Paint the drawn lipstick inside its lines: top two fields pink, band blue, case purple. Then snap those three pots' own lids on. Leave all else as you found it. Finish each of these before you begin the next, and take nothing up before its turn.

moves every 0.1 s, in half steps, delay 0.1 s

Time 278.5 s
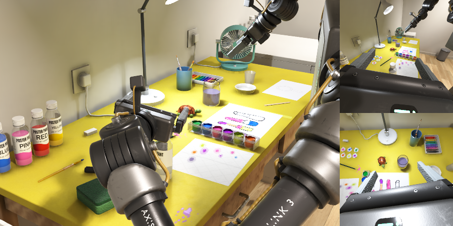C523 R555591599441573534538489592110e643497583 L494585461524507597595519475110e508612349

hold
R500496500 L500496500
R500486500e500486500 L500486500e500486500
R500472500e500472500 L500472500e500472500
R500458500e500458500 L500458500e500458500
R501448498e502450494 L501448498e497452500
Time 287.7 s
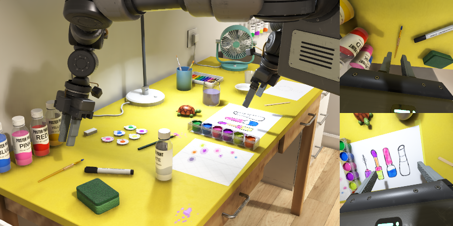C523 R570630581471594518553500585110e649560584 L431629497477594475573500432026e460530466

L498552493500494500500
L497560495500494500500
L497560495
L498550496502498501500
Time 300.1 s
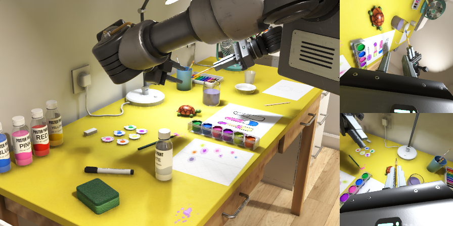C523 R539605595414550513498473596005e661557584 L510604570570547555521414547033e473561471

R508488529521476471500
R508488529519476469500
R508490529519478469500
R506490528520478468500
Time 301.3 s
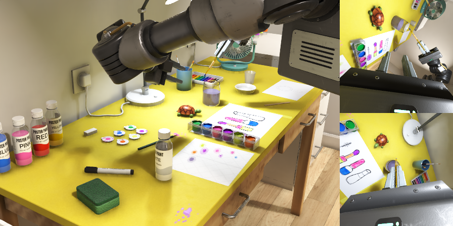C523 R543600611454588510436459565005e634526591 L510604570570547555521414547033e473561471

R500498516518480474500
R501500511513486480500
R501522506508492486500
R503560502
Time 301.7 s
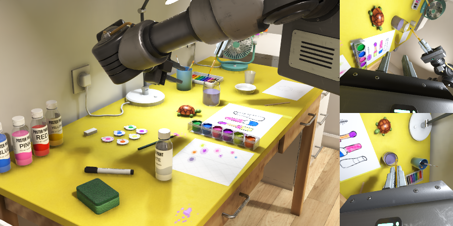C523 R543599614469594516421465550005e623520589 L510604570570547555521414547033e473561471

R502596501
R502608501 L500500500
R500586500
R501544498
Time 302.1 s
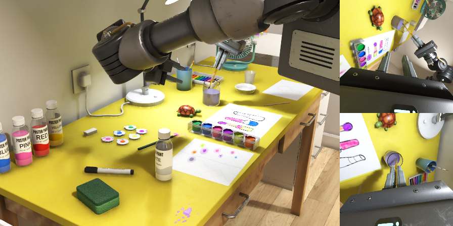C523 R543615615472594517419467549005e619529587 L510604570570547555521414547033e473561471

hold
hold
R500498500
R497500498
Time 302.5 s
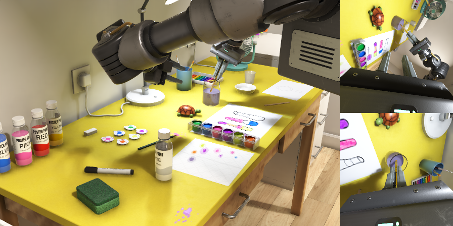C523 R543620615471594517419466549005e618532586 L510604569570547555521414547033e473561471

R489500481
R485500468
R490502490
R503506525
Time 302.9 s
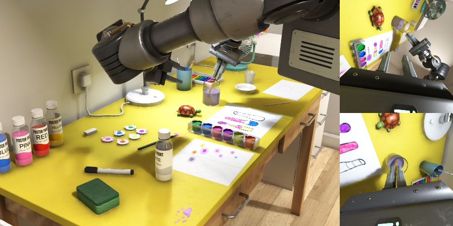C523 R542621612471594517419466549005e617532586 L510604570570547554521414547033e473561471

R522502546
R534498537
R525498504
R505502468
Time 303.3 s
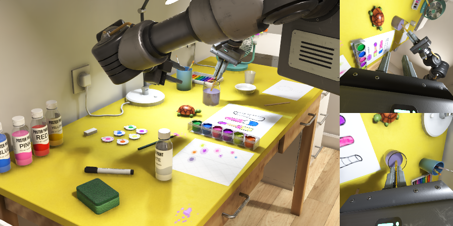C523 R545621618471594517419466549005e619532586 L509604570570547554521414547033e473561471

R479500453
R466494463
R474498497
R498504532
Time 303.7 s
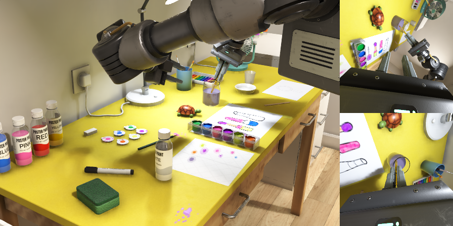C523 R543621611471594517419466549005e618533586 L510604570570547555521414547033e473561471

R522502546
R534496537
R526496503
R503504467
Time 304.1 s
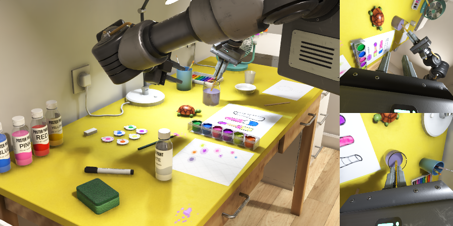C523 R545621618471594517419466549005e619532586 L510604570570547554521414547033e473561471

R477502451
R466496463
R476496499
R498504532
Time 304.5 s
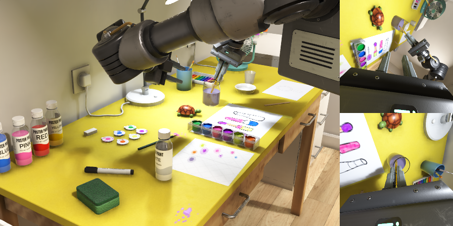C523 R543621611471594517419466549005e618532586 L510604570570547555521414547033e473561471

R522502546
R534494537
R518484506
R493474477
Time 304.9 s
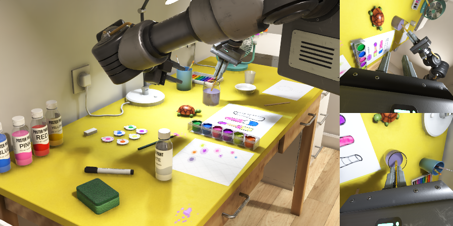C523 R545621618471594517419466549005e619532587 L510604570570547554521414547033e473561471

R484444472
R490412487
R498390499
R502396494
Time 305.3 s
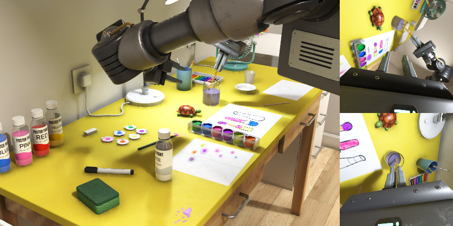C523 R543611614471594518419466549005e620526588 L509604570570546555521414547033e473561471

R497434472500498500500
R489480443500496500500
R481514414500494500500
R478524399500492500500
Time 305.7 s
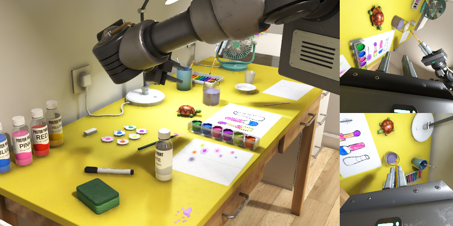C523 R543597609471594517419466548005e622517589 L510604570570547555521414547033e473561471

R479528394500492500500
R480528393500492500500
R480530390500492500500
R479530391499492502500
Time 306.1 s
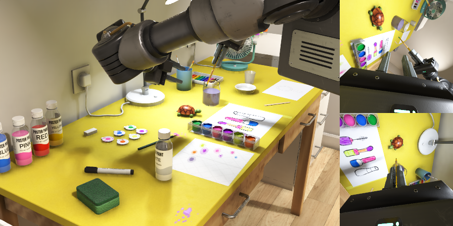C523 R539602589470594516417466543005e618521587 L510604570570547554521414547033e473561471

R479534391497492500500
R479534391498492499500
R479536391500494500500
R479536391500494500500
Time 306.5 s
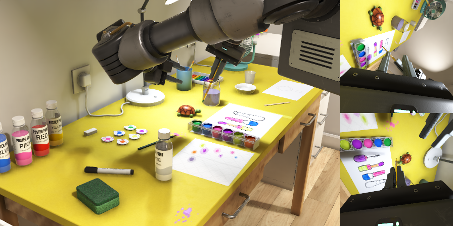C523 R534609565469594514414466538005e606528581 L510604570570547554521414547033e473561471

R479538394500492500500
R479540394500492500500
R480542393502492501500
R481542395502494501500
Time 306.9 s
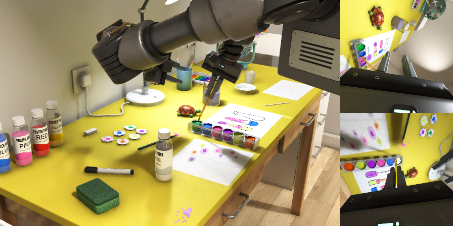C523 R530616547468594513413466535005e597533575 L510604570570547555521414547033e473561471

R483536415500494500500
R487528442
R495516471
hold
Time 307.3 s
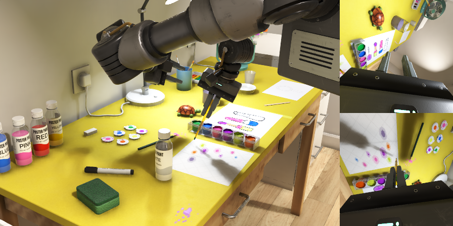C523 R526623530468594512412465532005e587539565 L509604569570546555521414547033e473561471

hold
hold
hold
R500502500
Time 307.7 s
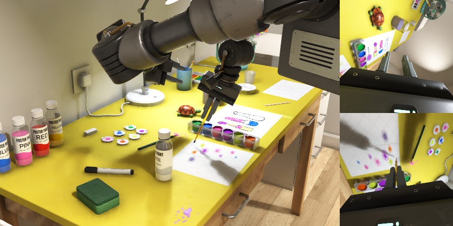C523 R526624529467594512412465532005e587540565 L510604570570547554521414547033e473561471

R500506500
R502510501
R500512500
R500512500
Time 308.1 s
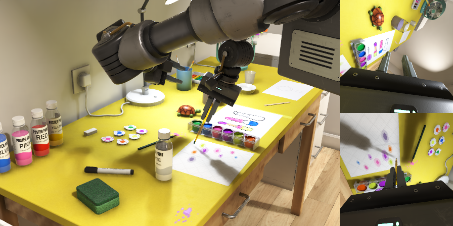C523 R526625529467594512412465531005e587540564 L510604570570547555521414547033e473561471

R500512500
R500500500
hold
hold
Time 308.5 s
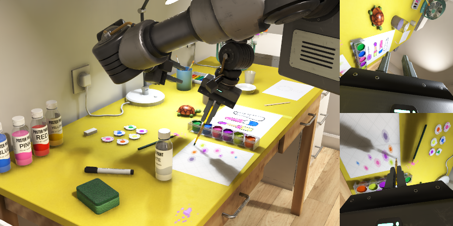C523 R526626529467594512412465531005e587541564 L510604569570547555521414547033e473561471

hold
hold
hold
R498492503500500503500
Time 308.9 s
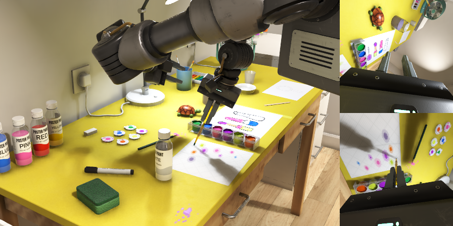C523 R526626529467594512412465532005e587541564 L510604570570547555521414547033e473561471

R495488506
R495498503
R497512498
hold
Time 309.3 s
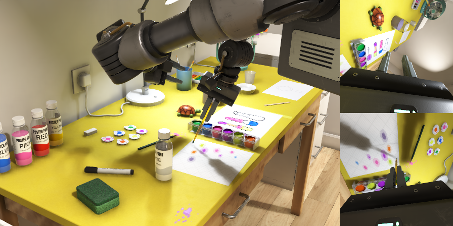C523 R525625530466593512412464532005e587540565 L510604570570547555521414547033e473561471

R498502499
R500490500
R503478502
R519464515
